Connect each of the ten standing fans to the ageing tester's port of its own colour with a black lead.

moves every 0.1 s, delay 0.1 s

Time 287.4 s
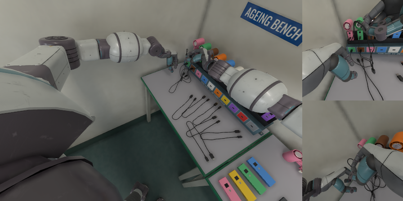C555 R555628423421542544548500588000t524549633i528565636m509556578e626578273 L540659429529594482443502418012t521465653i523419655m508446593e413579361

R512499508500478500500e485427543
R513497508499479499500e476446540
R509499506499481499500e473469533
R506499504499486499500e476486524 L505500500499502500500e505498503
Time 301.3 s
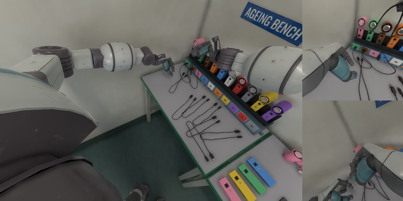C555 R559619419431553549559501581000t525549634i529565636m509556578e632556275 L537663425554581477466496406012t521465653i523419655m508446593e405585355

R486522500506495507500
R489519500505496506500
R491512500504497505500
R494510500502498504500
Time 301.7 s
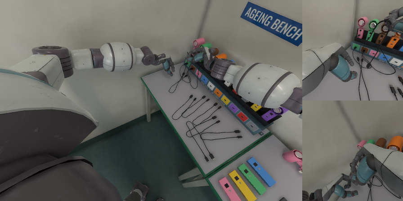C555 R554626419424544548553500585000t525549634i529565636m509556578e630573272 L537663425554581477466496406012t521465653i523419655m508446593e405585355

R496506500
R498502500501500501500
R500500500
hold
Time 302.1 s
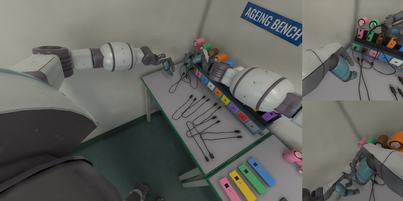C555 R553627419423542548553500585000t525549634i529565636m509556578e629577271 L537663425554581477466496406012t521465653i523419655m508446593e405585355

hold
hold
hold
hold
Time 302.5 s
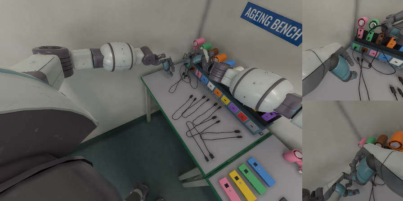C555 R553627419423542548553500585000t525549634i529565636m509556578e629577271 L537663425554581477466496406012t521465653i523419655m508446593e405585355

hold
R500500501
hold
hold
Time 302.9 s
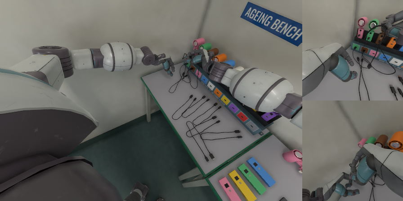C555 R553627419423542548553500585000t525549634i529565636m509556578e629577271 L537663425554581477466496406012t521465653i523419655m508446593e405585355

hold
hold
hold
hold
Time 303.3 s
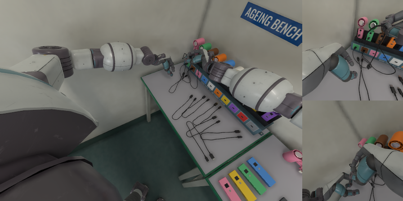C555 R553627419423542548553500585000t525549634i529565636m509556578e629577271 L537663425554581477466496406012t521465653i523419655m508446593e405585355

hold
hold
hold
hold
Le500504498
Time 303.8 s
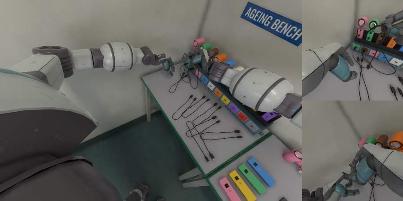C555 R553627419423542548553500585000t525549634i529565636m509556578e629577271 L537663425554581477466496406012t521465653i523419655m508446593e405585355

Le500513493
Le500522489
Le500526487
L500501499e502527486
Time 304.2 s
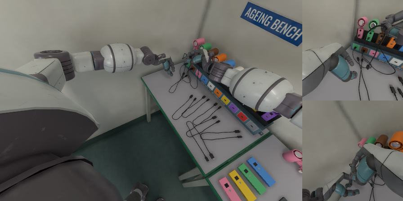C555 R553627419423542548553500585000t525549634i529565636m509556578e629578271 L537663425554581477466496406012t521465653i523419655m508446593e405592351

Le503527486
Le505527485
R500502499 Le507529484
Le508528483
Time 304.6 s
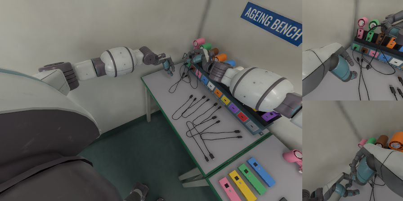C555 R553627419423542548553500585000t525549634i529565636m509556578e629577271 L537664425553581477466496406012t521465653i523419655m508446593e407603345

Le510528483
L501501500e512530482
Le514530481
Le516529481
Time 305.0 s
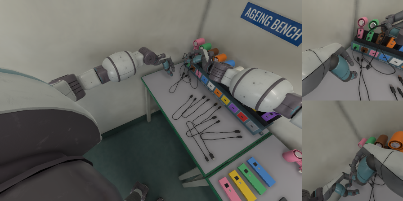C555 R553627419423542548553500585000t525549634i529565636m509556578e629578271 L537663425554581477466496406012t521465653i523419655m508446593e411615338

Le518528480
Le521529479
Le523528479
Le526527480
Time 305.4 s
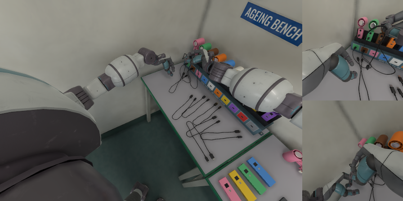C555 R553627419423542548553500585000t525549634i529565636m509556578e629578271 L537663425554581477466496406012t521465653i523419655m508446593e420627330

Le528525480
Le531524480
L501499500e533522480
Le535520480
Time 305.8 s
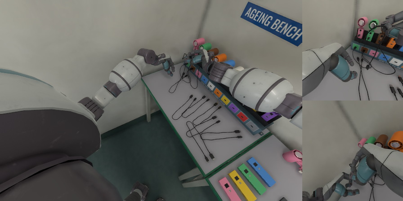C555 R553627419423542548553500585000t525549634i529565636m509556578e629577271 L537663425554581477466496406012t521465653i523419655m508446593e428634324

Le530515484
hold
L501500500
hold
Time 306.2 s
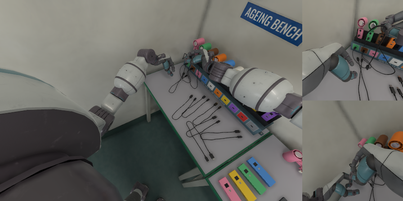C555 R553627419423542548553500585000t525549634i529565636m509556578e628577271 L537663425554581477466496406012t521465653i523419655m508446593e439640318

hold
hold
R503500499500496500500
R505500497500491500500
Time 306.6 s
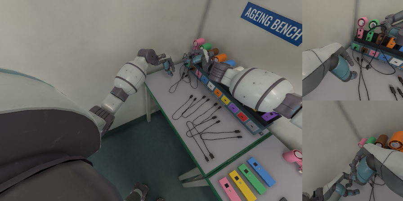C555 R553627419423542548553500585000t525549634i529565636m509556578e629577271 L537663425554581477466496406012t521465653i523419655m508446593e439640318

R509499496500486500500
R510500495500483500500
R510500496500483500500
R509500496499485500500
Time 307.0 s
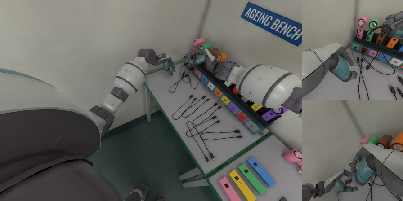C555 R556627417415542532535500594000t525549634i529565636m509556578e629567275 L537663425554581477466496406012t521465653i523419655m508446593e439640318

R506499497499488499500 L504498501502504502500
R505498498500492499500 L509495503504509504500
R502500498500496500500 L515492506505514505500
R501501499 L518492507506518506500
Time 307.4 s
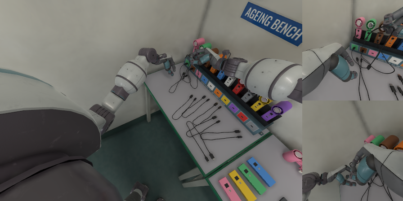C555 R559627415412542519521500598000t525549634i529565636m509556578e628562278 L539662426549584476459498409012t521465653i523419655m508446593e441637323

L521490508507522506500
L522490509508525506500
L520492510507526503500
L518495508506526500500
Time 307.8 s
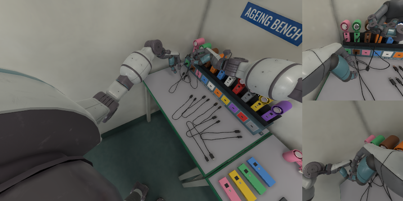C555 R558627415411542519521500598000t525549634i529565636m509556578e628562278 L547659429533590472432502427012t521465653i523419655m508446593e448627337

L518497499504523498500
L521499489503519497500
L521504477501511498500
L520510470
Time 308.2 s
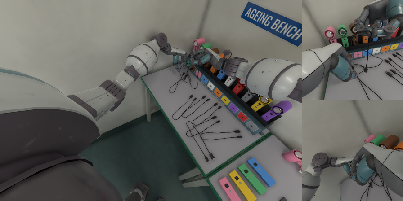C556 R558627415411542519521500598000t525549634i529565636m509556578e628562278 L555658427526591468413508451012t521465653i523419655m508446593e455622341

L515516471
L511516478
L507515486
L504512491
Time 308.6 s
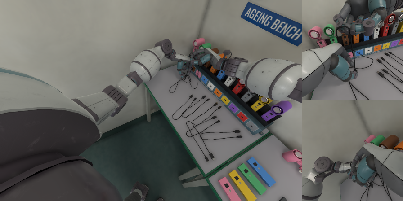C555 R558627415411542519521500598000t525549634i529565636m509556578e628562278 L561664417526591467413507452012t521465653i523419655m508446593e455628336

L498508495
L494503497
L492500498
L493500498
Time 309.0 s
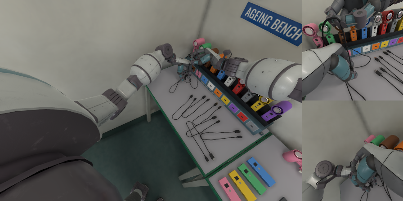C555 R558627415411542519521500598000t525549634i529565636m509556578e628562278 L560667415526591467413507452012t521465653i523419655m508446593e453629334

hold
hold
L500500500
hold
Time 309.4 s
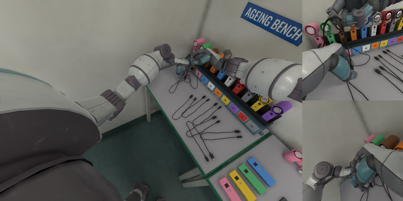C555 R558627415411542519521500598000t525549634i529565636m509556578e628562278 L558667414526591467413507452012t521465653i523419655m508446593e452630333

L500500500500501500500t500498500i500501500
L502500502500507501500t500495500i500504500
L504500504500513502500t500495500
L506500506501516503500t500495500i500504500
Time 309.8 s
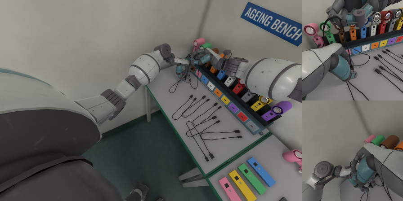C555 R558627415411542519521500598000t525549634i529565636m509556578e628562278 L559667415523591466410507457008t522462653i523421655m508446593e455627337

L506501505500517503500t500495500i501504500
L506500505500517503500t500495500i501504500
L505499504500515503500t500495500i501504500
L503499503500510502500t500495500i500504500
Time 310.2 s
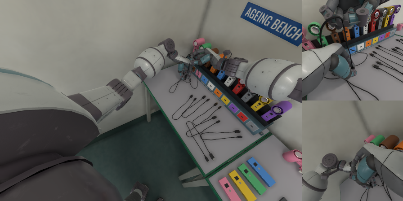C556 R558627415411542519521500598000t525549634i529565636m509556578e628562278 L560667416511592462402504479000t522456653i524426655m508446593e465617345

Lt500495500i500504500
Lt500497499i500503499m501500499
Lt500491496i501509496m501500496
Lt501485494i502515494
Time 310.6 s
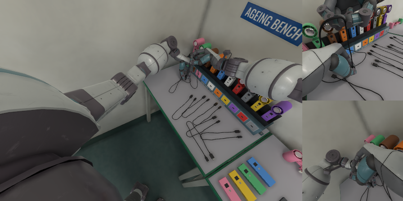C555 R558627415411542519521500598000t525549634i529565636m509556578e628562278 L561667417508592461401502485000t522453654i524428655m509446593e467615346

Lt501485494m500500496
R500501500500501500500 Lm500500496
R500501501502505499500t500501498i499499498m500499503 Lm500500496
R501502502505510499500t499484504i496516502m500498509 Lm500500496
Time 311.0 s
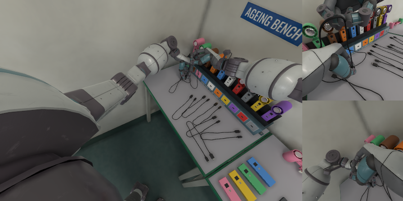C555 R558627415412542520522500598000t525549634i529565636m509556578e629563277 L561667417508592461401502485000t521452652i524429654m509446587e467615346

R501502501507513499500t499477502i495528503m500499508 Lm500500496
R501503501507514499500t499476503i496526503m500499510
R501502501507514499500t500486501m500500507 Lm500500496
R500502502506514499500
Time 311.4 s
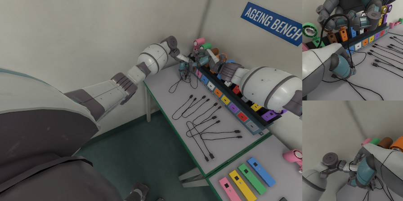C555 R559628417418542538538491592028t523525636i524593639m509554590e630580268 L561667417508592461401502485000t521452652i524429654m509446583e467615346

R500503502506515499500t500498500
R500502503507515499500 Lm500499498
R500504502507514499500
R501503501507513499500e469556481
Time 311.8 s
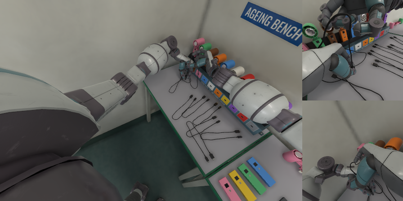C555 R560629418428539557555483582032t524522637i524595639m509554593e623602259 L561667417508592461401502485000t521452652i524429654m509445579e467615346

R506499495505509500500
R511495488
R520490479
R524491471500500500500 L501499499501501500500
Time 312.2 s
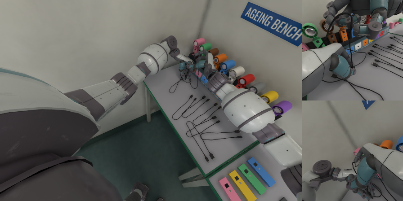C556 R564627416434537566563478575032t524522637i524595639m509554593e622610251 L561667417508592461401502485000t521452652i524429654m509444579e467615346

R529500463495499496500e540472470 L499497497505505501500
R530509459490498492500e549452474 L498493495509510502500
R531520462483498488500e547438484 L497489493515515503500
R526529468479497486500e535441495 L497488491517518504500
